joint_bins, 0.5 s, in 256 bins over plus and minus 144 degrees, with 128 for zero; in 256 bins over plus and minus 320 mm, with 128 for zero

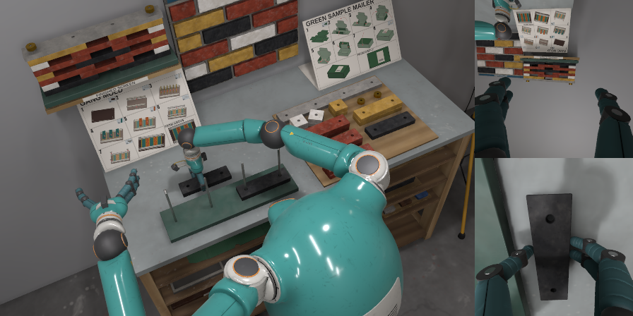R joints 99 13 -87 38 98 -79 61, 586 10 25, 1 -1 -100, 95 -30 1, 55, tips 0 -40 145, 12 33 147, -12 32 147. L joints 94 130 -62 125 -51 26 83, 433 348 460, 88 -41 -24, 42 91 0, 126, tips 0 75 145, 12 -74 147, -12 -74 147. Torso joints 476. Base. Camera -426 519 1421, 54 -37 -76, -65 -75 -10

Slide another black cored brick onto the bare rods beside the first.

127 136 128 141 126 130 133 126 128 128 128 128 130 128 128 130 128 128 128 128 128 128 128 128 255 128 128 128 128 128 128 128 128 128 128 128 128 128
